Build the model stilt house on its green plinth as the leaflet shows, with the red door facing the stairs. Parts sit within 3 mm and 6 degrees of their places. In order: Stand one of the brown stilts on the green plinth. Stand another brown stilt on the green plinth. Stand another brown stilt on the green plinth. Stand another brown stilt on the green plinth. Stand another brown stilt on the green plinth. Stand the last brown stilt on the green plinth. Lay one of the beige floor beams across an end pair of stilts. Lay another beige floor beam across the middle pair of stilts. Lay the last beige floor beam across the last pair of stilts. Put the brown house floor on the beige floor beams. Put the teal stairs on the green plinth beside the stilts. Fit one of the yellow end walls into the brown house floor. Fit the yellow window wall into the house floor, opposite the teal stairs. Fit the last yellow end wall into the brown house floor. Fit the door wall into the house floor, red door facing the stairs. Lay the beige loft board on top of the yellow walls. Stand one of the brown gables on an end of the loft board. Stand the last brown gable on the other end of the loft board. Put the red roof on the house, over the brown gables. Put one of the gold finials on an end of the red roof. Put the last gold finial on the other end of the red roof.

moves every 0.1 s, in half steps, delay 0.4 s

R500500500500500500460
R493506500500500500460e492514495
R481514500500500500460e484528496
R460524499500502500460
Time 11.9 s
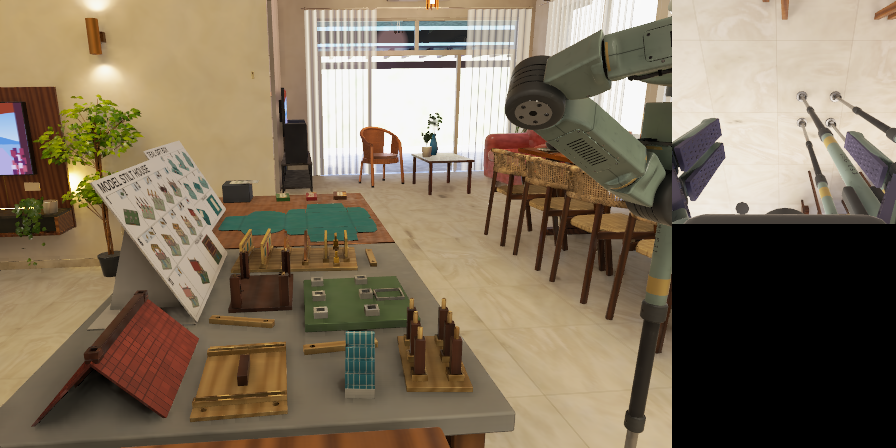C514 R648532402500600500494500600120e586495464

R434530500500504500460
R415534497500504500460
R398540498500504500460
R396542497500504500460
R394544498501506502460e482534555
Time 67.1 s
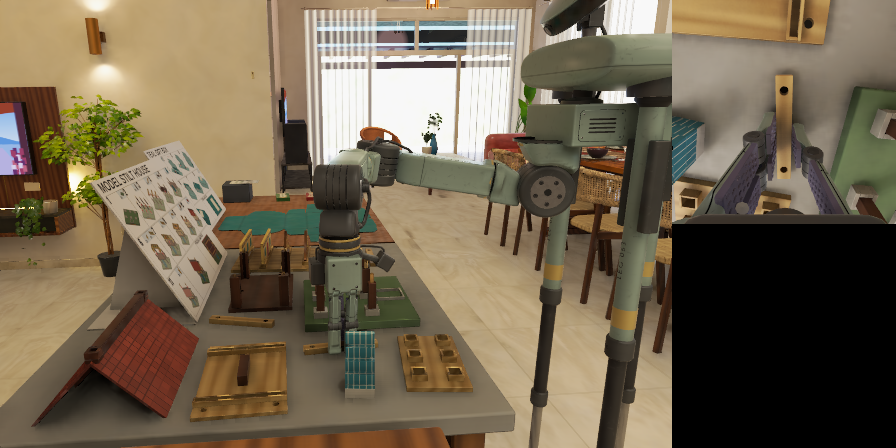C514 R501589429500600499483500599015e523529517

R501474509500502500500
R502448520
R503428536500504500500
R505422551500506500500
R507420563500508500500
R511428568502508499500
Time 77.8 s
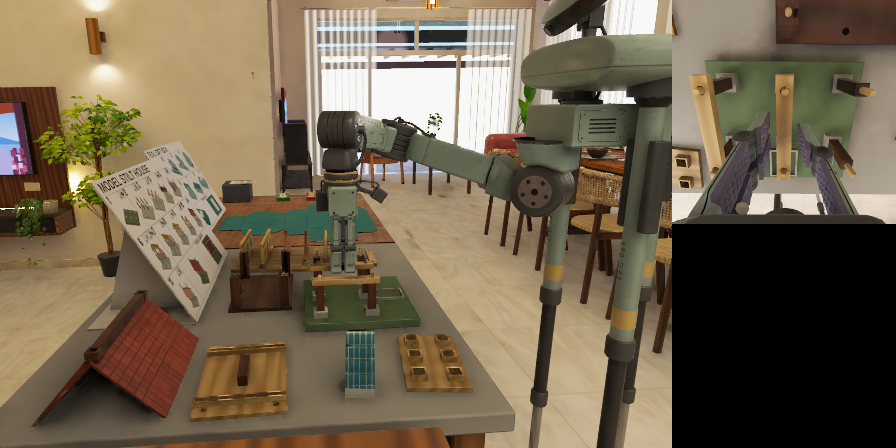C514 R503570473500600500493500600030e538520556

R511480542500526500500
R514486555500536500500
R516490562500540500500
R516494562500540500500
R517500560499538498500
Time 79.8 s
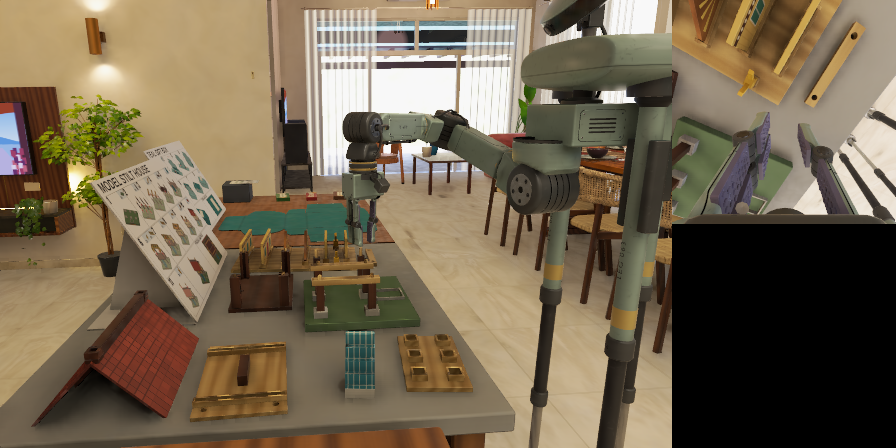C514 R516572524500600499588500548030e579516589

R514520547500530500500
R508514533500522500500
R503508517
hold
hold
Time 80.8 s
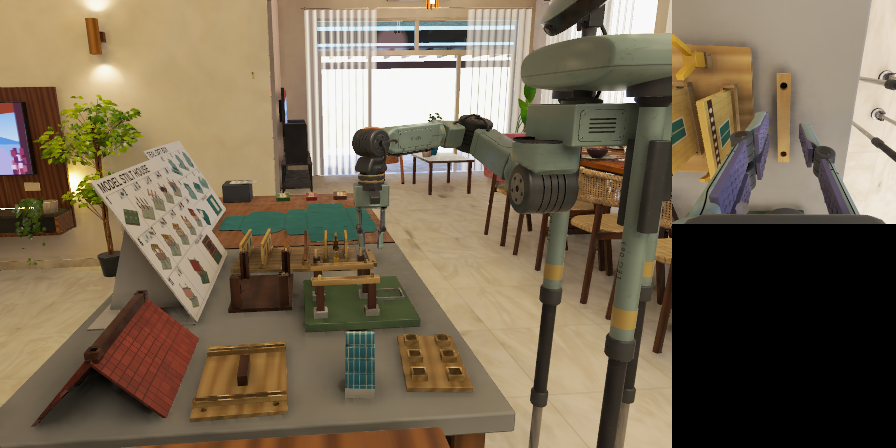C514 R522582544500600499600500504033e598520595

hold
hold
R500498500500500500475
hold
R500500500
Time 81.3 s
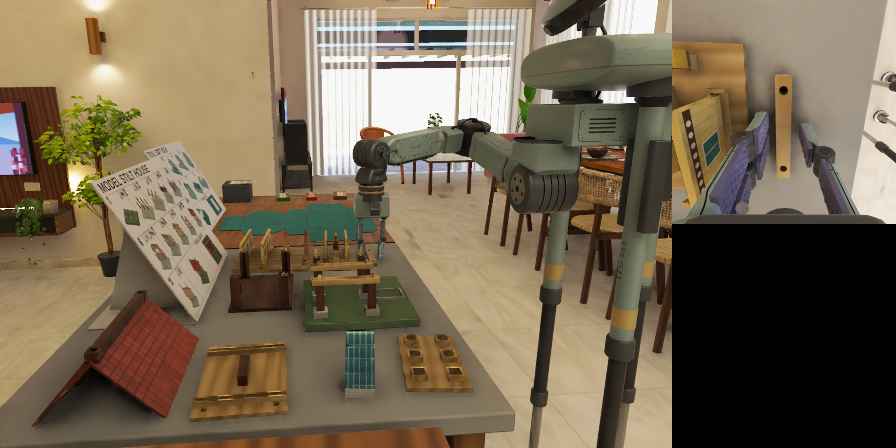C514 R522588545500600500600500503033e597522596

hold
hold
hold
hold
hold
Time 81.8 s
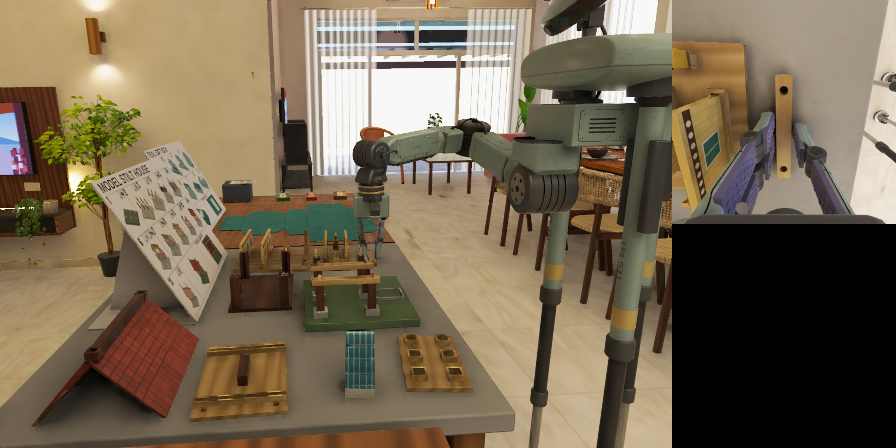C514 R522588544500600500600500503017e597522596

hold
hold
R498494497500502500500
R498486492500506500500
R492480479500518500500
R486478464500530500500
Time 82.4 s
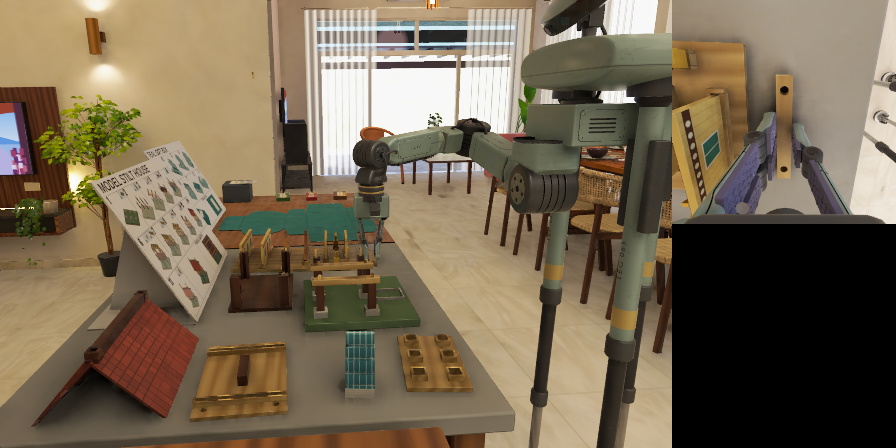C514 R522588544500600500600500503015e597522596

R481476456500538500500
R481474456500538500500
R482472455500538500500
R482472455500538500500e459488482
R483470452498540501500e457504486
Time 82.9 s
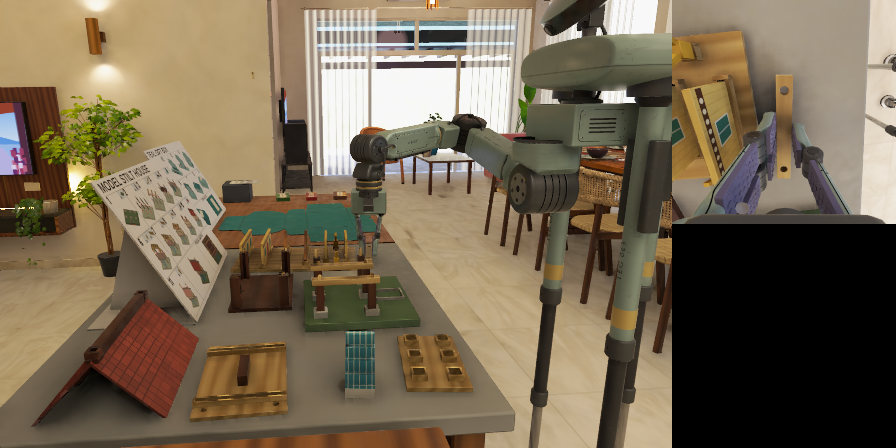C514 R520584539500600500599500487016e593519594

R482472455498540501500e459496482
R482472455500538500500e459488478
R482472455500538500500e454502478
R481472453500540500500e456498477
R482474455500538500500e463482473
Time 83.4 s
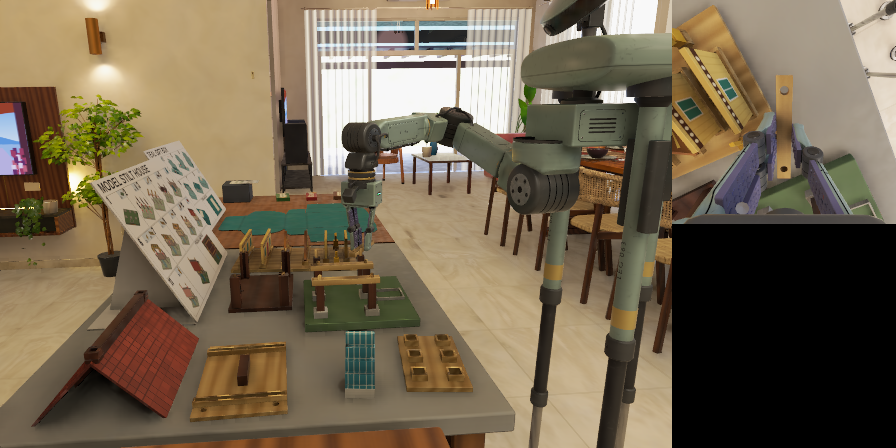C514 R515576527500600500588500453015e582514589

R482472455500538500500e462482471
R482476455500538500500e458502476
R481478453498540501500e459502474
R482480455500540500500e464488468
R482482455500538500500e461500470
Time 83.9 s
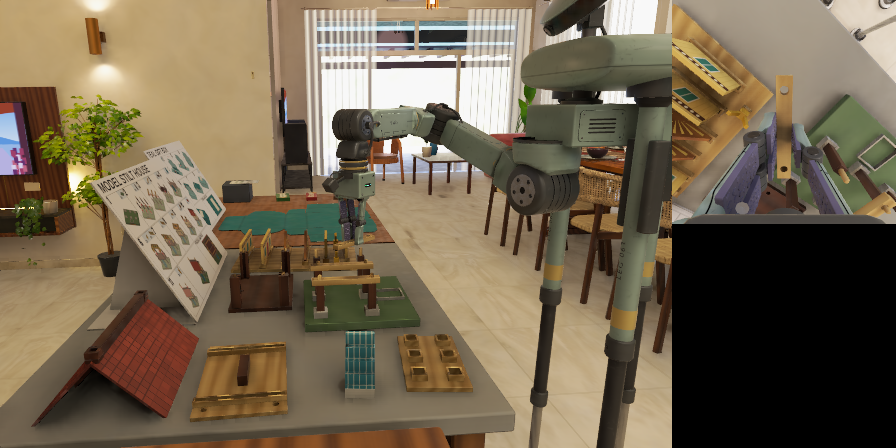C514 R510569515500600501566500425015e570512583

R482486455500538500500e459508471
R482494455500538500500e464496468
R482498455501538502500e471486466
R485500463499532503500
R490500471498526501500e479502480
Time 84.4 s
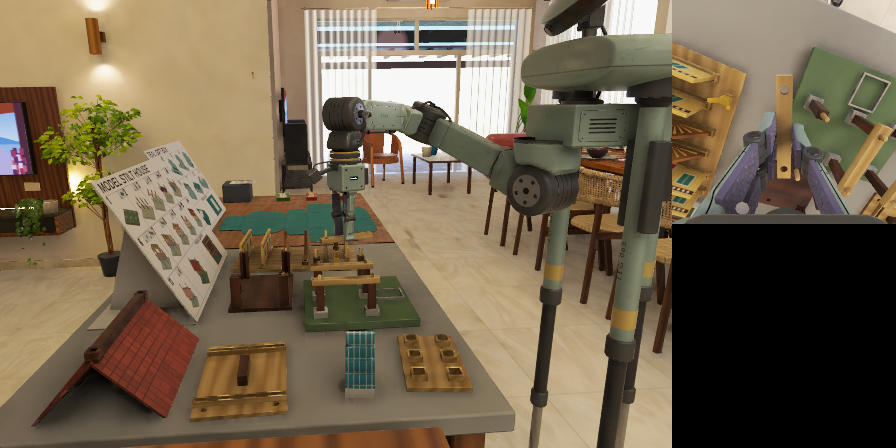C514 R505563502501600500536500407015e560511575

R494502485500514500500e485510490
hold
R500500500
hold
hold
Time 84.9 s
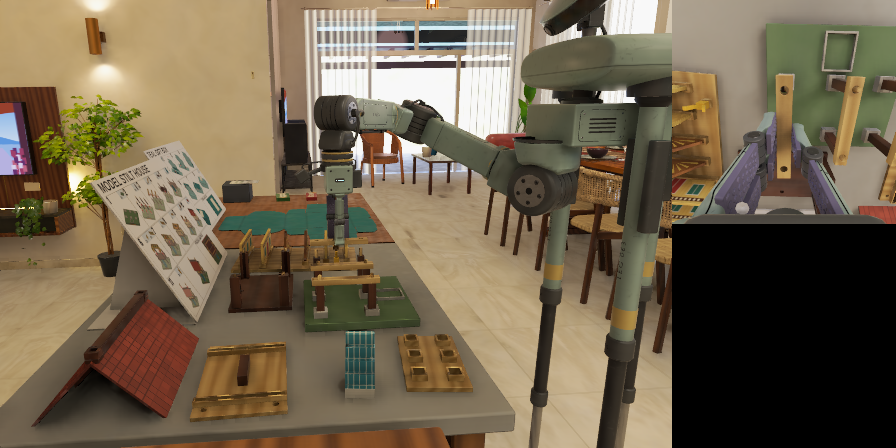C514 R501563493500600500507500400015e552509568

hold
R501508502
R501516502499500498500
R500522500
R500522500
R500520500
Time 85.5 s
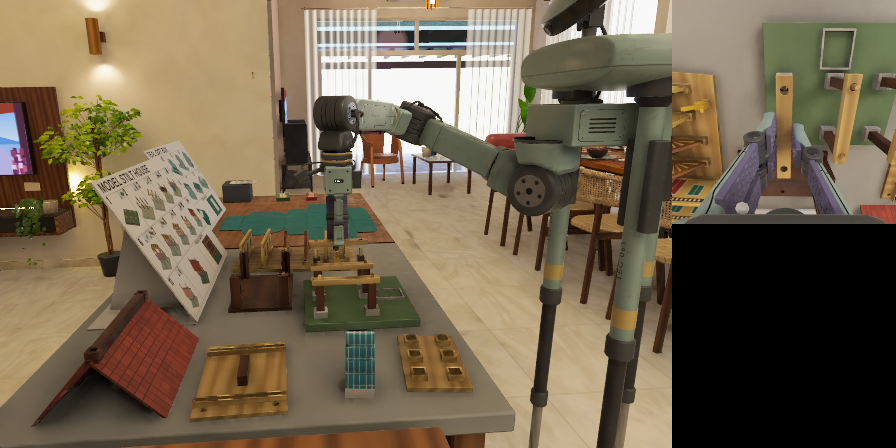C514 R501563492500600501507501400015e551510567

R500518500
R500512500
hold
hold
R500502500500500500515
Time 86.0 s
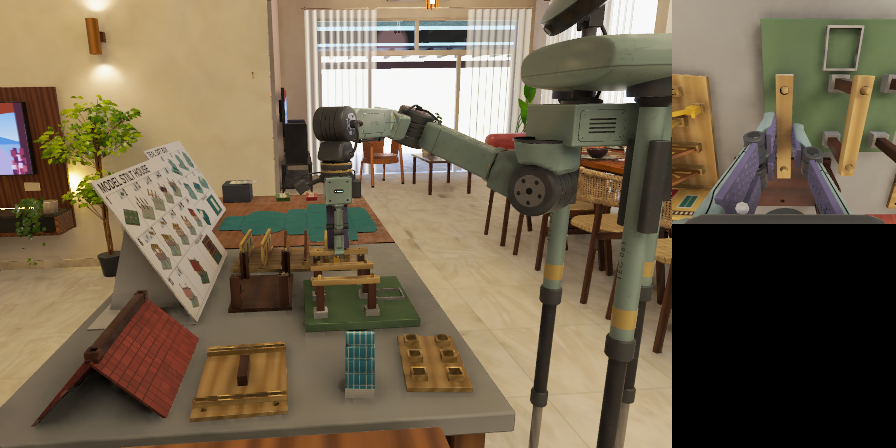C514 R501569492501600500507500400015e550513568

hold
hold
hold
hold
hold
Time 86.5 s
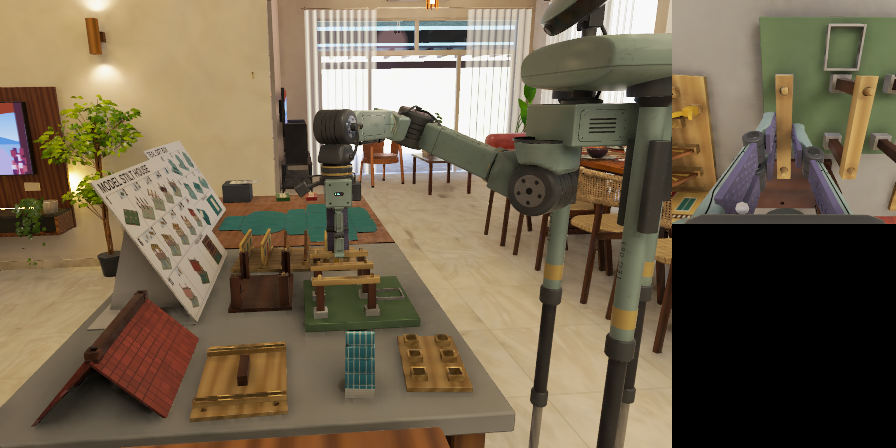C514 R501570492501600500507500400019e550513568

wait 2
R500484500500500500505
R497470499
R491470496
R478478490
R455486480
R436492471
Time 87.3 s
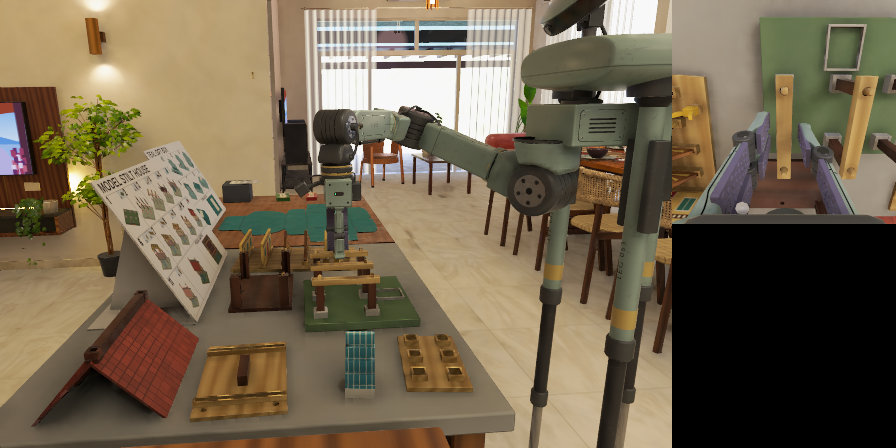C514 R501569492501600500507500400031e550513568

R422500463
R415504460
R409508457
R407510458
R407512458499500503500
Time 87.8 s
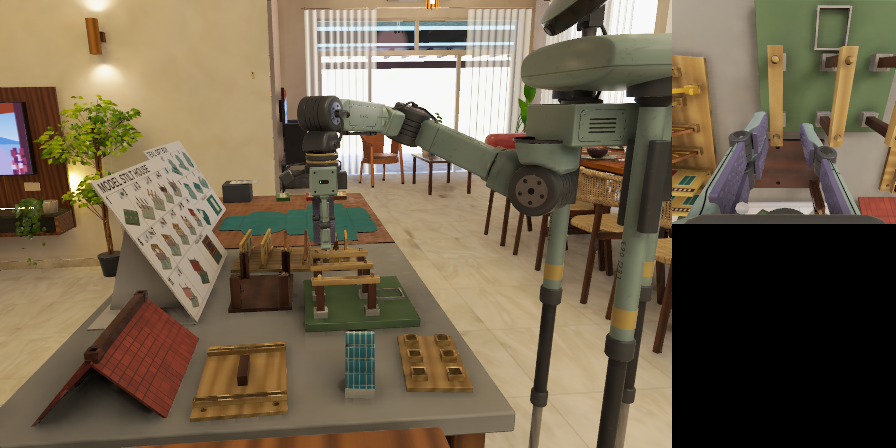C514 R492563489501600500507500400035e545511561

R408514459
R416514461
R426514465
R445512475
R466510486
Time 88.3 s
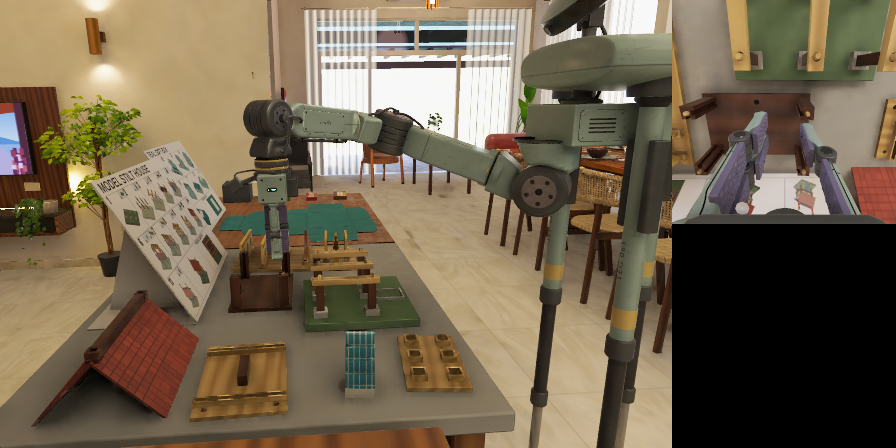C514 R469565478502600500507500400035e532515541

R483506494
hold
hold
hold
R500522500
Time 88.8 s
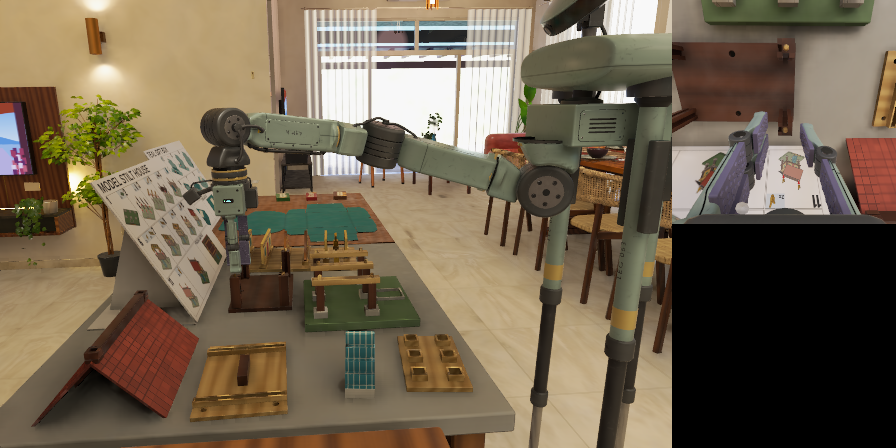C514 R452568471501600500506500400035e525520521

R502546499501500502500
R500566500
R500570500
R500558500
R500540500498502501500
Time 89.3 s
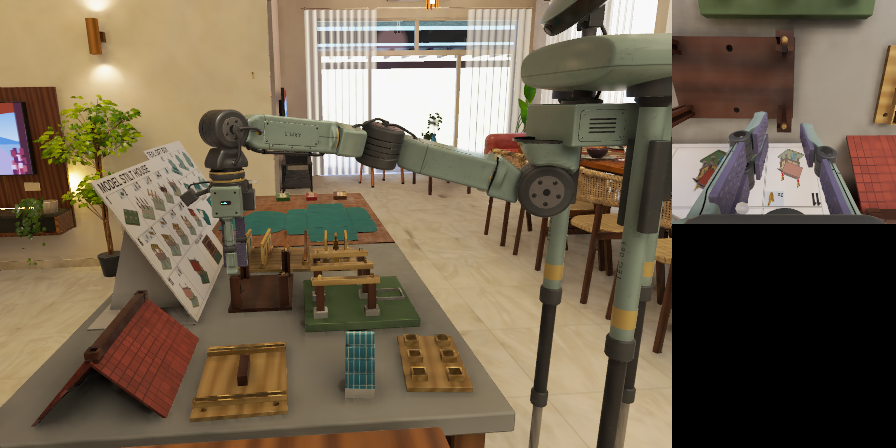C514 R451570470500600500507500400035e525520521

R500518500
hold
R500500500
R500500500500500500474
hold
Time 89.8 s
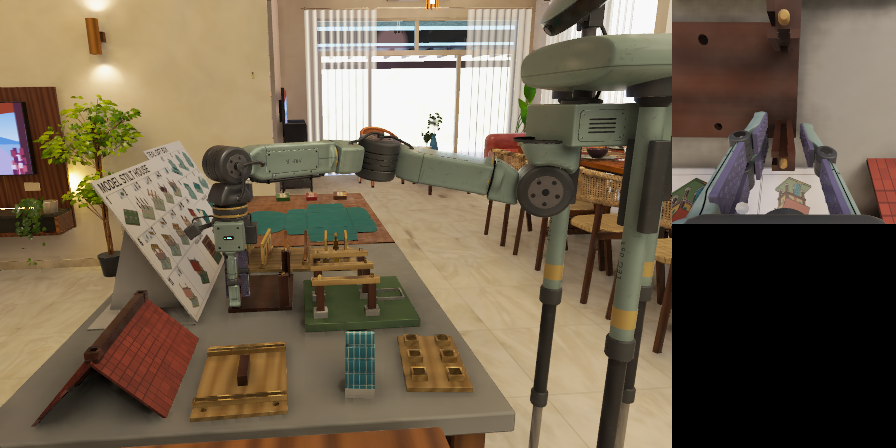C514 R451585470500600500506500400035e524527525

hold
hold
hold
hold
hold
hold
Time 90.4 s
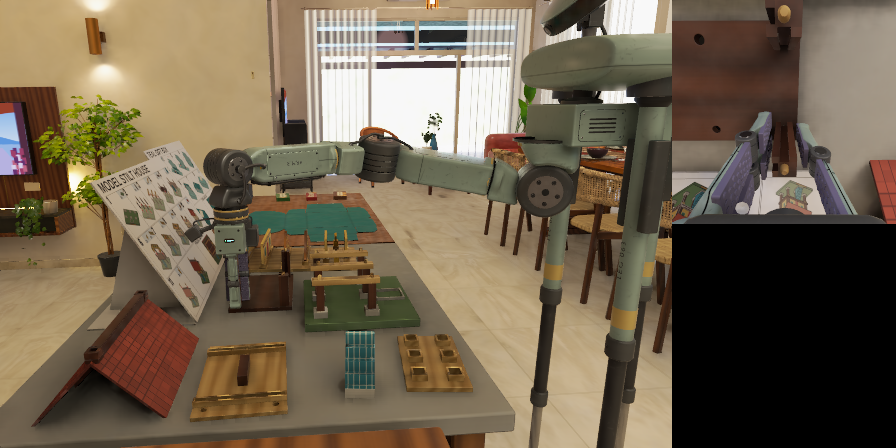C514 R452586470499600500506500400023e524528525

hold
hold
R500474500
R502444499
R510410497
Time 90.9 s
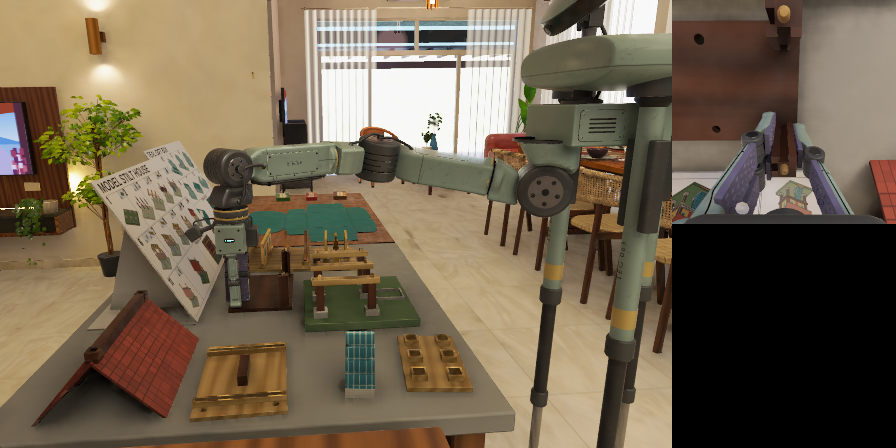C514 R452586470499600500506500400018e524528525

R524396490502498499500
R547396481
R567412472503500498500
R581440468
R590462463
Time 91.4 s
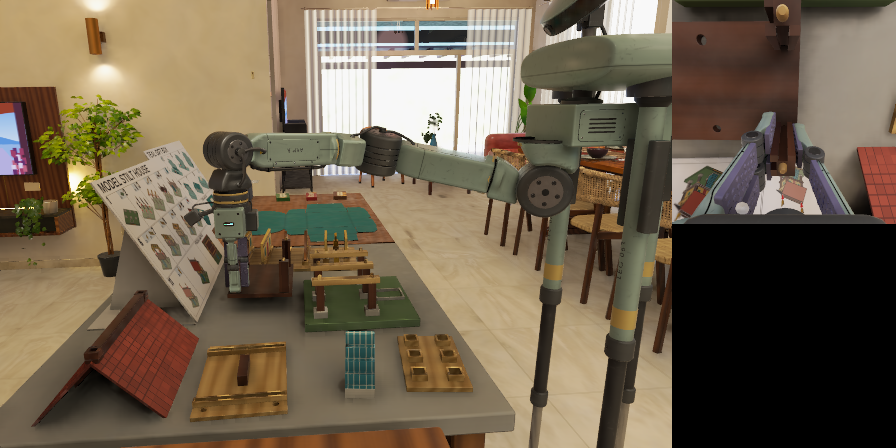C514 R452575470499600499506499400018e525523524

R594484462
R594498462502500496500
R588510464
R577518468
R556520476
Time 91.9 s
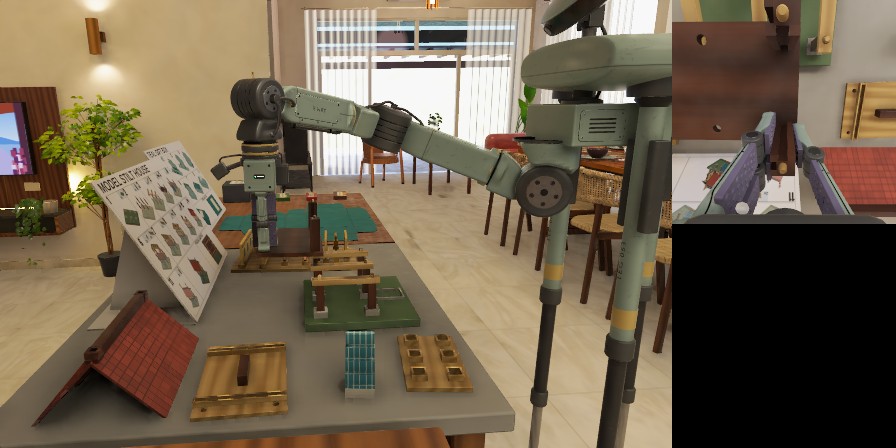C514 R470555462499600501506501400018e530510528

R533518485
R515512494
hold
R500500500502500499500
hold
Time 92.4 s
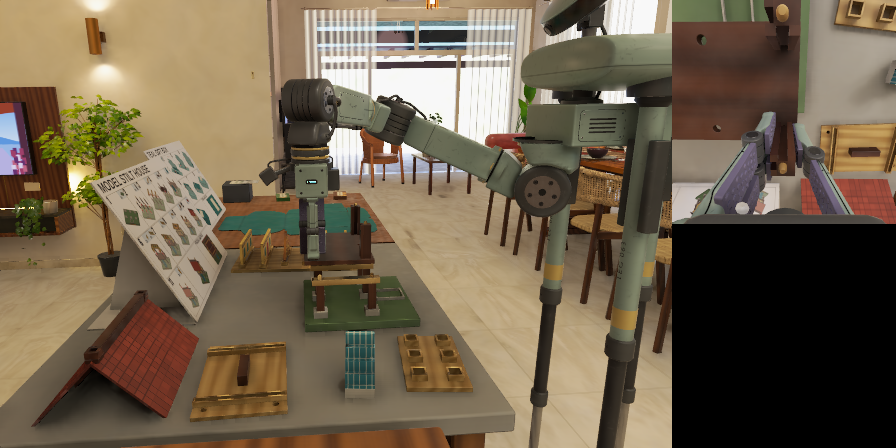C514 R491558454500600502506502400018e532507532

hold
R501506502
R501512502502498499500
R500516500
R499516498
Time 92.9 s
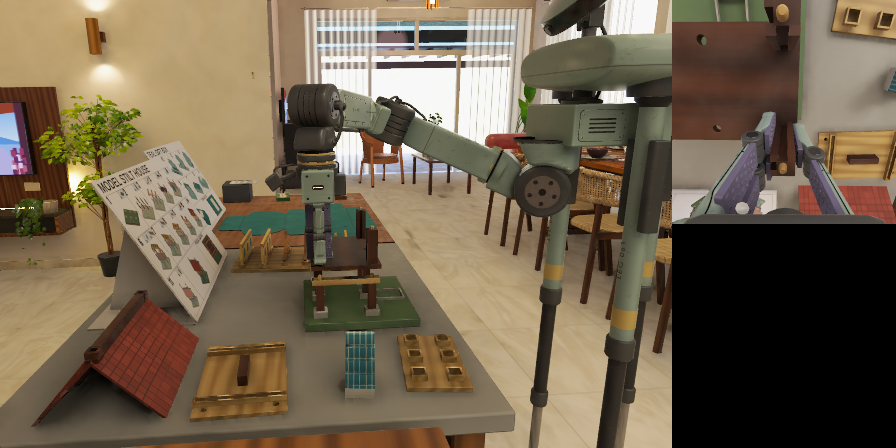C514 R493559453501600502506502400018e532508532

R500516500
R500514500
R500510500
hold
hold
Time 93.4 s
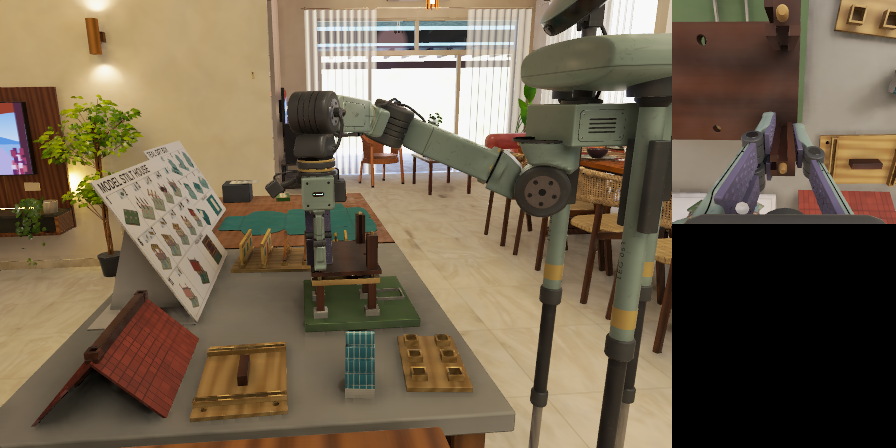C514 R492562453501600502507502400018e531509532

R500502500500500500514
hold
hold
hold
hold
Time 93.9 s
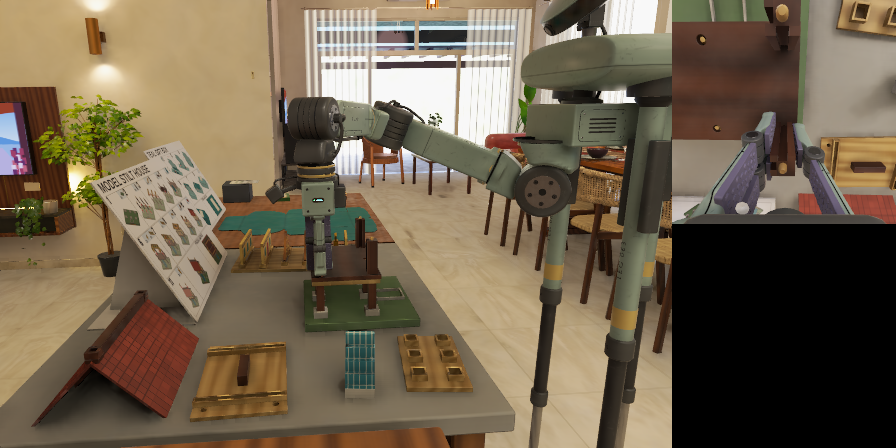C514 R492564453501600502507502400018e531510533

hold
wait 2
R500474500
R500444500
R500418500
R502408499500498500524
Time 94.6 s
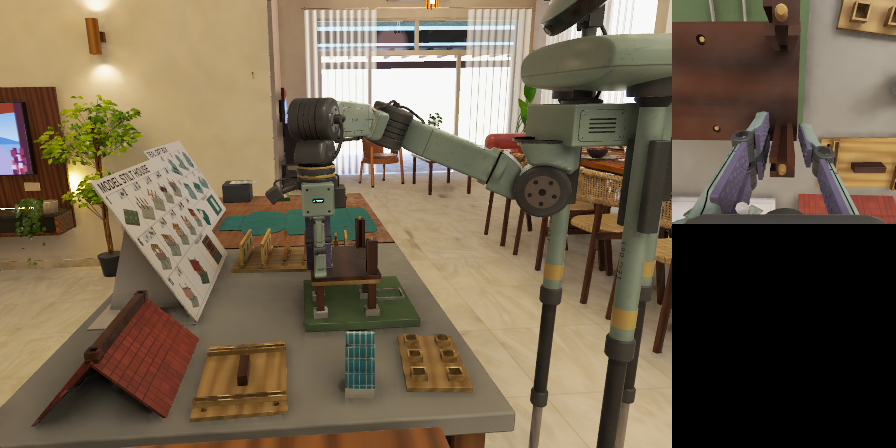C514 R492564453501600502507502400032e531510533

R504420488500492500500
R509438476500482500500
R509462464500472500500
R511480456500464500500
R513496452500462500500
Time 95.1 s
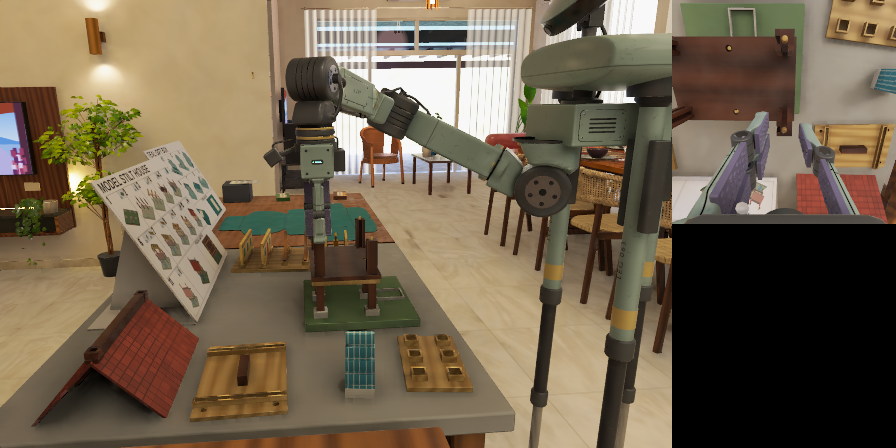C514 R493547452501600502508502400035e533503530

R515506451500462500500
R513516452500462500500
R513522452500462500500
R513528452498462501500
R515532451497462499500
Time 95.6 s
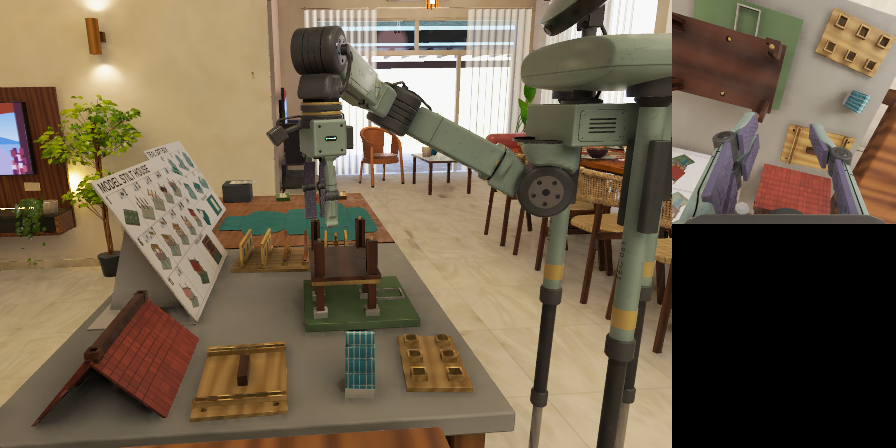C514 R496540442500600502536502407056e533501521

R514536454499464498500
R513538452500462500500
R513538452498462501500
R513540452498462501500
R513540455499464498500
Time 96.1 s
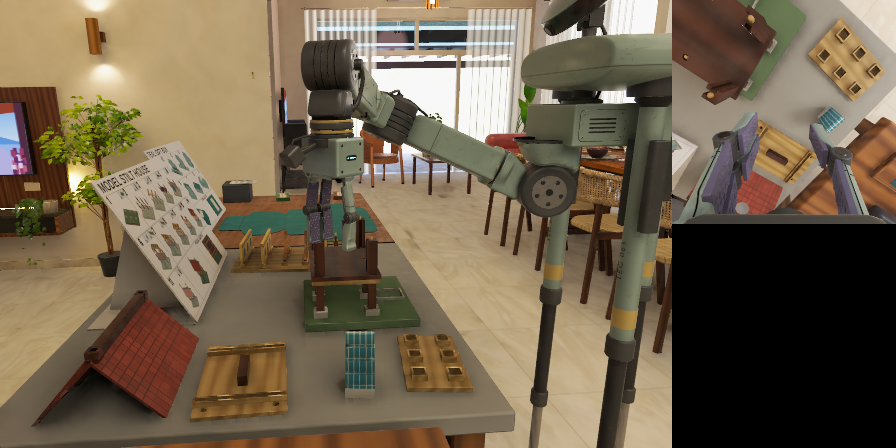C514 R499547429500600501566501425056e529505512

R513540452499462498500
R513536452498462501500
R515536451498462501500
R514534454500464500500
R513530455499464498500
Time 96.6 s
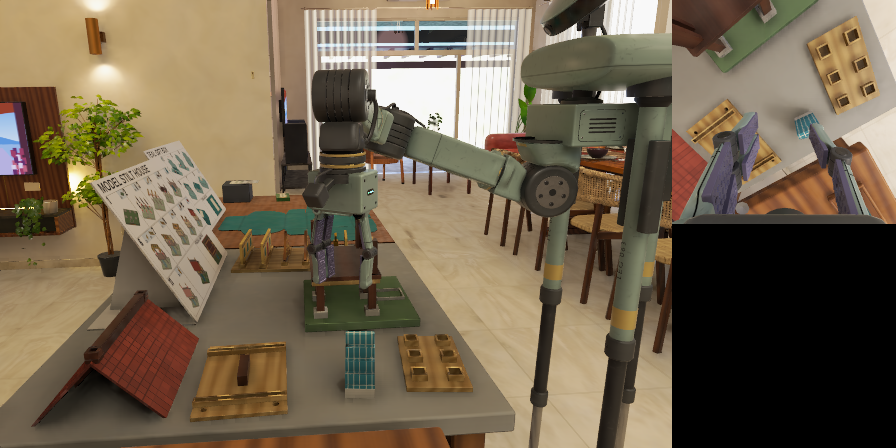C514 R503557417500600501588500452056e527512502

R511524461499468498500
R509520472498476501500
R505510485498488501500
hold
R500500500500500500500
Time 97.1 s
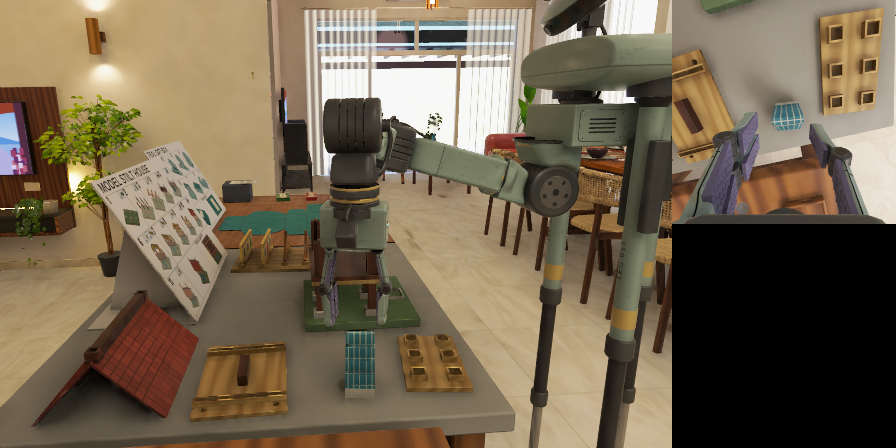C514 R506566404501600501599499485056e526518491

hold
R500504500
R498520501
R498542504
R499558503
R500564500498498501500
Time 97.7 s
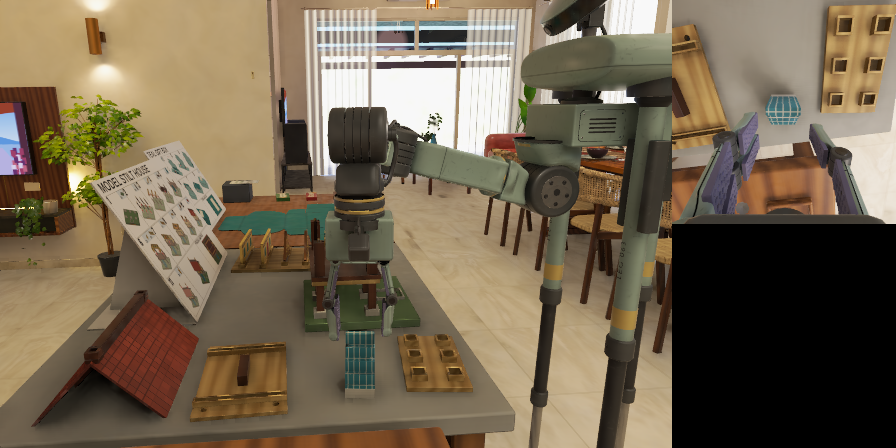C514 R507568401500600500600500493056e527520488

R500554500
R500536500500500500500
R500516500
R502506499
R500500500
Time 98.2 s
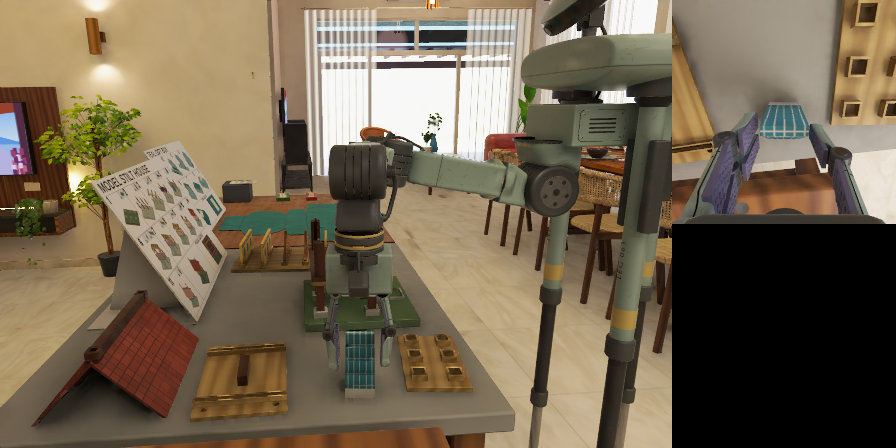C514 R507581402500600500600500494056e525525490

R500500500500500500475
hold
hold
hold
hold
hold
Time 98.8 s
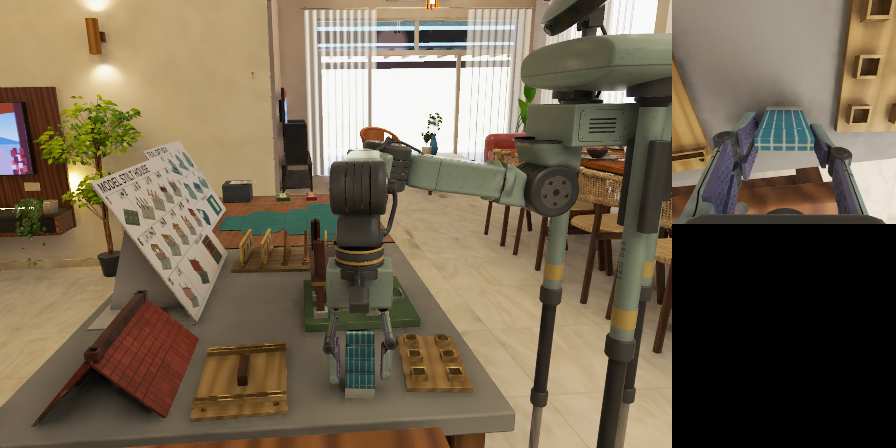C514 R507584402500600500600500493056e525527490

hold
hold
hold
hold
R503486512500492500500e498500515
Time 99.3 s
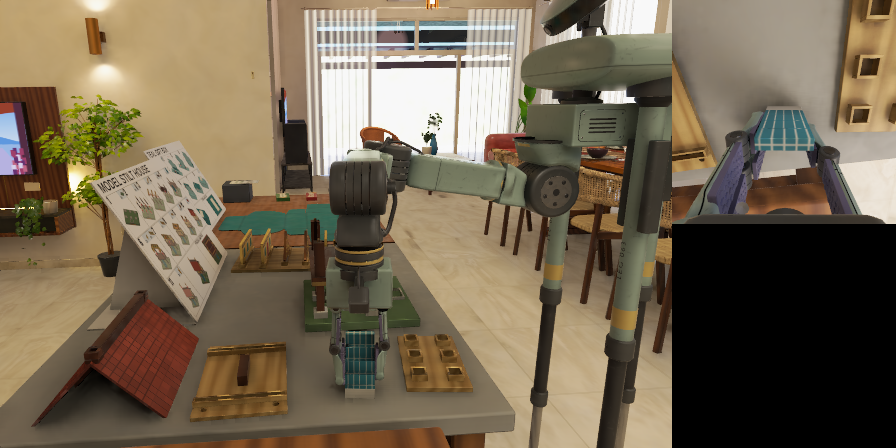C514 R507584401500600500600500493039e525527490

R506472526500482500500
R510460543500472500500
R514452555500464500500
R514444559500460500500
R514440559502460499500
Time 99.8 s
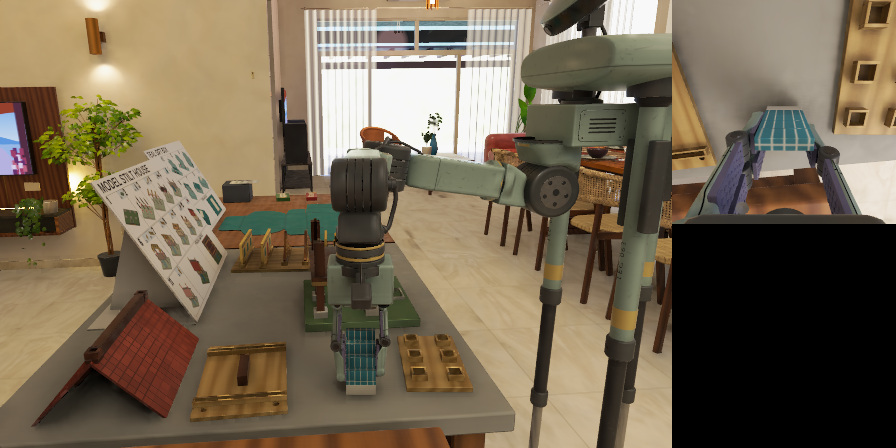C514 R507582403500600500600500497039e524527491

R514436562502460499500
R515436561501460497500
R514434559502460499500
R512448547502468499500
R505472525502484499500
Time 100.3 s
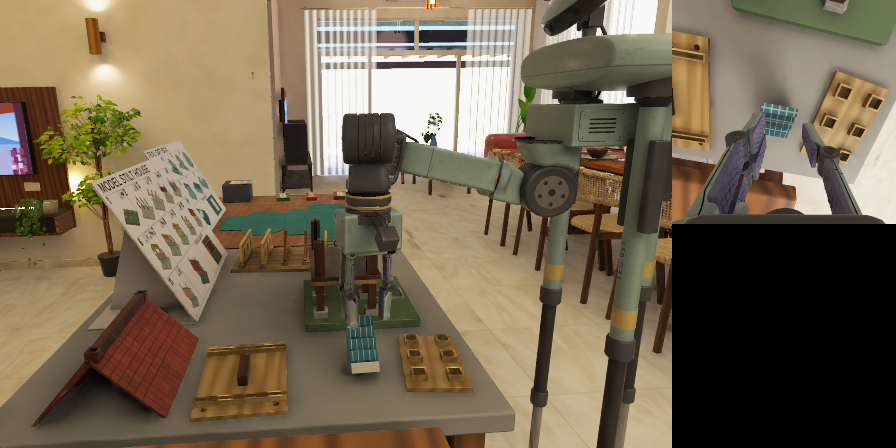C514 R511569417499600500595501530038e524522505

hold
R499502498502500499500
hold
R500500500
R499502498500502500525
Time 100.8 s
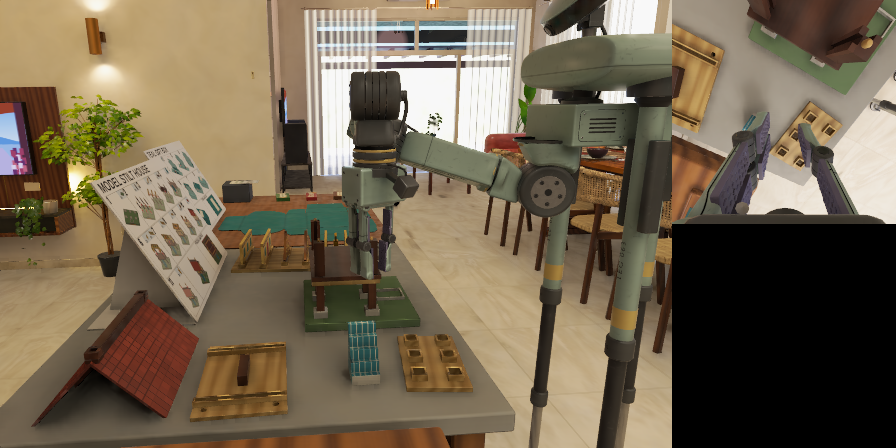C514 R514556429499600500584501554031e526516516

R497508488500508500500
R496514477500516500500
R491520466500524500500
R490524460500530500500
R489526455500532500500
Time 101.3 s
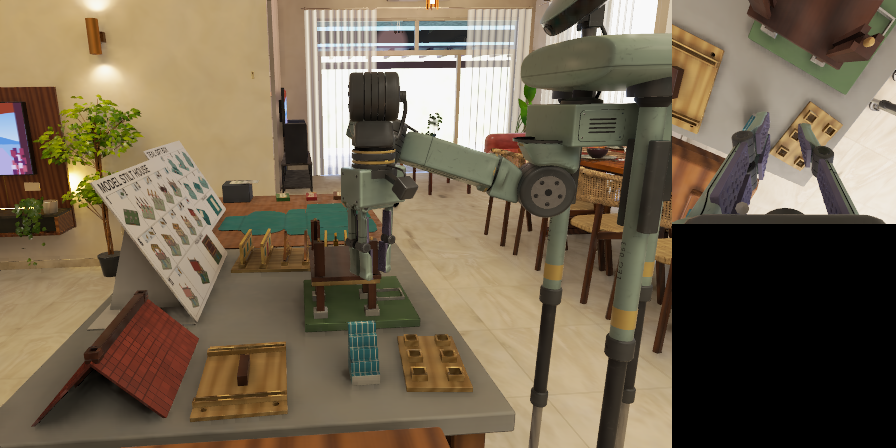C514 R514557428500600500585500552033e525516515

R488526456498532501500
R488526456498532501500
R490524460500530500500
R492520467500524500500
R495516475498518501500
